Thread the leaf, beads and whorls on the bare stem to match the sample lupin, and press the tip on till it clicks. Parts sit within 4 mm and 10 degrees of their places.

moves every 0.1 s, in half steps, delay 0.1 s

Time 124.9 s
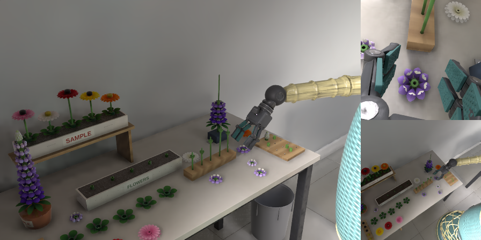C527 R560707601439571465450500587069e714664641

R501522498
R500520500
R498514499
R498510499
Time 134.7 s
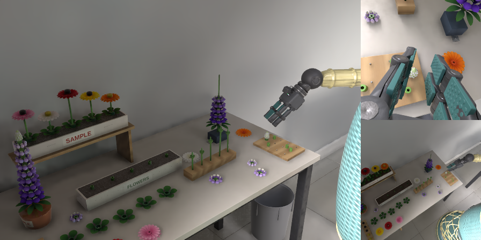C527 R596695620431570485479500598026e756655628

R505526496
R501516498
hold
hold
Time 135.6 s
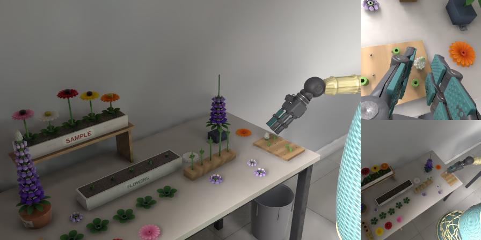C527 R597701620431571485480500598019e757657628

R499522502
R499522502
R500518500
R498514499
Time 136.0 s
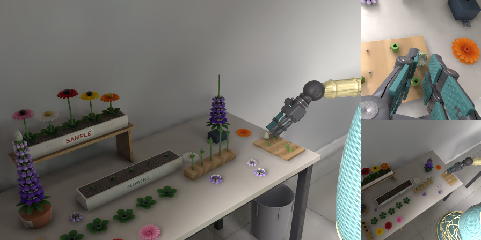C527 R597706620431571485480500598018e757658628

R498508499
hold
hold
R500500500500500500491
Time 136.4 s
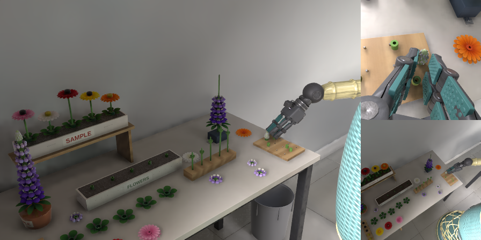C527 R597707620431571485480500598018e756659628

Re503506499
hold
hold
hold
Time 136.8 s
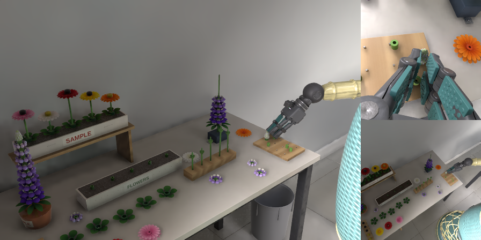C527 R597707620431570485480500598012e757659628

hold
R498492499
R498484499
R493468500
R484452501500496500500
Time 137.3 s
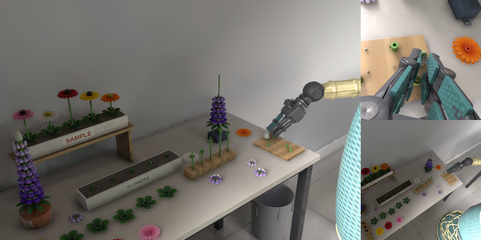C527 R596704620431570485480500598012e756658628

R469436503500492500500
R458426505500490500500e452482523
R448418505501488498500e442482528
R442416506500486500500
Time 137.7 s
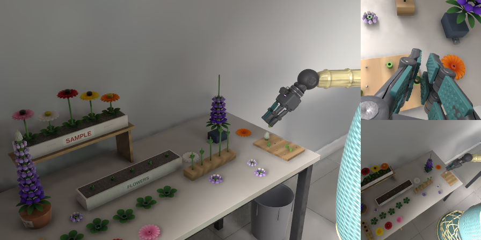C527 R588688621432571481473500596012e747654633

R439416507500486500500
R441418508500486500500
R441416508500486500500
R442416506500488500500
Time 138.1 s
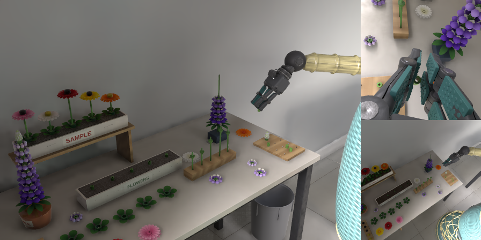C527 R575670623435571473462500593012e731647638

R442418506502488501500e427474518
R442416506502486501500e421478516
R441418508499486502500e420472513
R441418508499486502500e425466509
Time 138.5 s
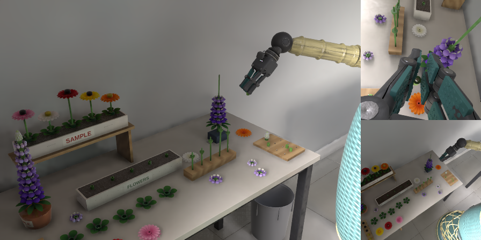C527 R563652625438571467453500588012e715641642

R441418505500486500500e415466507
R438420506500486500500
R434432508502488501500
R434446508502490501500
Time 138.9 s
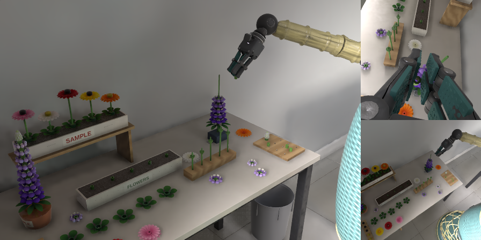C527 R549635626442571460444500583012e696634642

R441468505500492500500
R449488506500496500500
R465504505
R479510502502500501500
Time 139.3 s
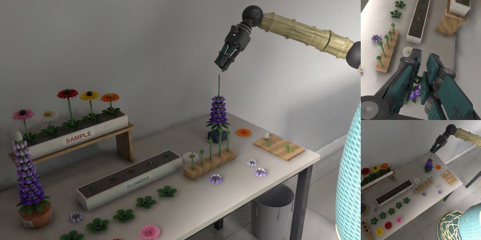C527 R538631627444571457440501580012e683631641

R490510500
R497508501
R500504500
hold
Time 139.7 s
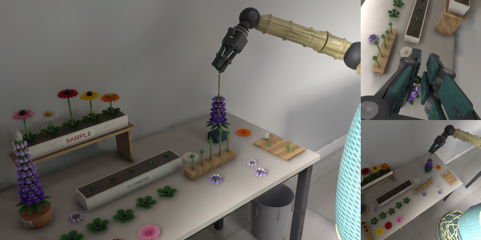C527 R537633628443571458440500580012e682632641

hold
R497500498
R492502497
R494506498
R498508499
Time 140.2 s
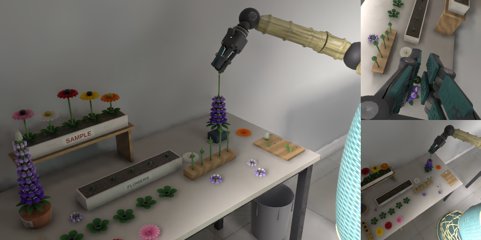C527 R536633627443571458440500580012e682632641

R501508498
R501508498
R498506499
hold
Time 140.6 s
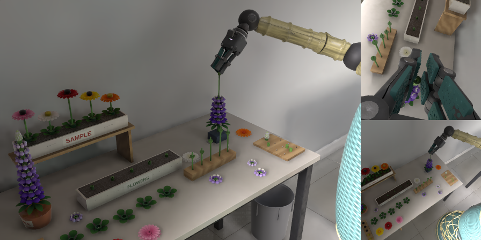C527 R536635627443571458440500580012e682633641

R500500500
hold
R500502500
R500508500
R500518500
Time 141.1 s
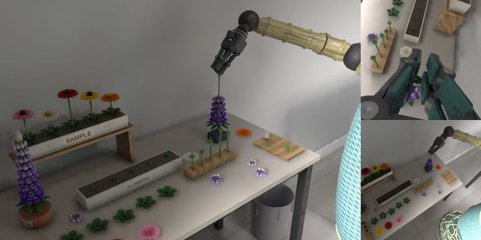C527 R536636627443571458440500580012e682633641

R498536499
R498554499
R501568498
R501574498
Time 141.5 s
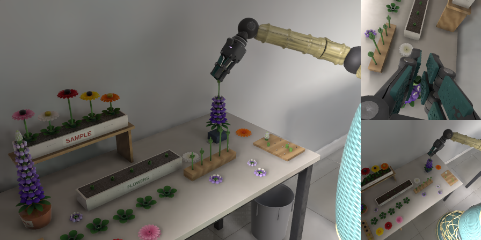C527 R536647627443571458440500580012e684638642

R500568500
R500552500500500500497
R501532498
R501516498500500500510
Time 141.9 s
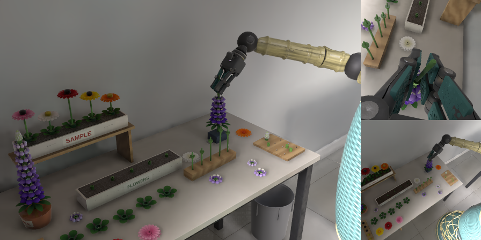C527 R536659627443571458440500580012e685644642

R500508500
hold
R498500499
hold
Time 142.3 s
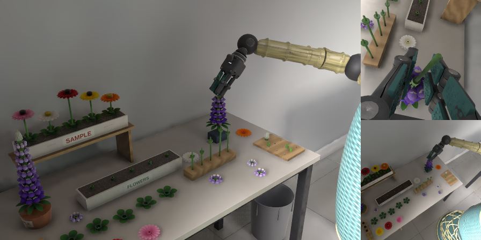C527 R536660627443571458440500580022e686645643

hold
hold
R505496503
R513490509
R528482519
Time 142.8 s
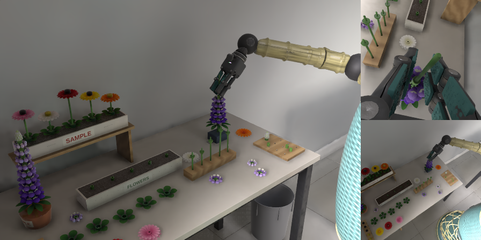C527 R537659628443571458440500580022e687644643

R539478527
R549478524500504500500
R552484509500508500540e555500502
R542498478500516500540
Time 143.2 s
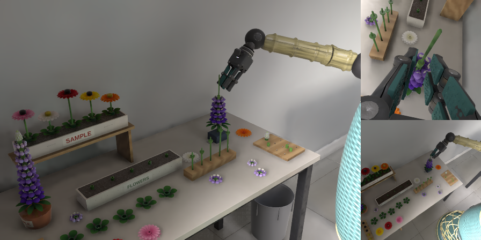C527 R547655633442571460443500582028e696644643

R529514447500522500536
R519530420498528499500
R512530409500530500500
R511536400500532500500
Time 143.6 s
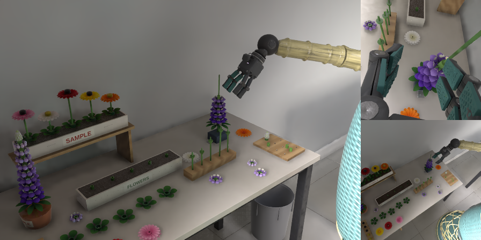C527 R552660618435571472460500592062e707641642

R511534400500532500500e515474496
R509536402498532499500e499476497
R511536403498532499500e484480499
R509534402498532499500e470480501
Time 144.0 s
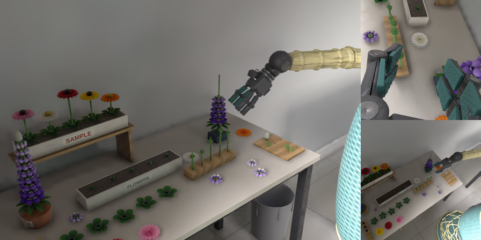C527 R555668596430571489484500599064e708635642

R509538402498532499500e450496502
R503538407500532500500e430506503
R494540411500532500500e407510501
R475540420500532500500e383514497
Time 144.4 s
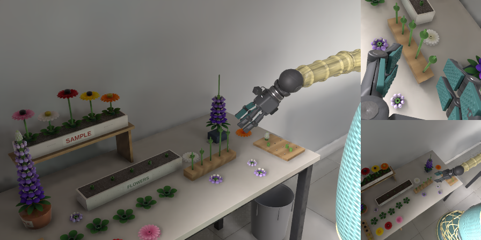C527 R556676576429570506508500600064e694636642

R456544430498532499500e365524492
R440550439498532499500e351526480
R428552445501532498500e344530470
R424552448501532498500
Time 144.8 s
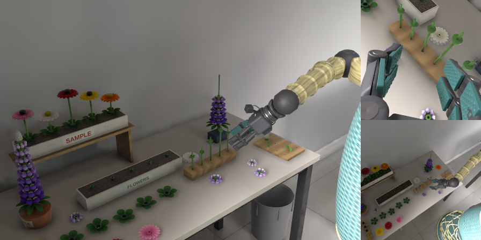C527 R544687562433571522532500595064e662642638

R423548449500532500500
R434554454500528500500
R446550462500522500500
R464546475500516500500
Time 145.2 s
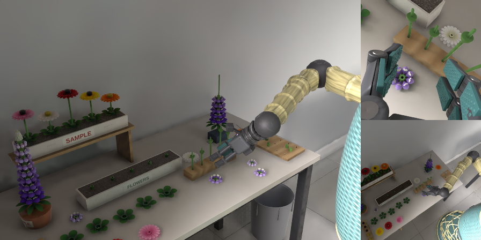C527 R529698553439571536551500586064e636648628

R479540485500510500500
R491528496
R498516499
R500506500
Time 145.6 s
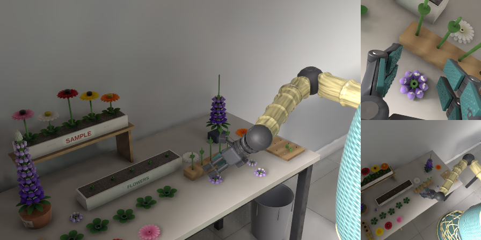C527 R526704551441571538555500584064e631652625

R500502500
hold
hold
R500504500
R500508500
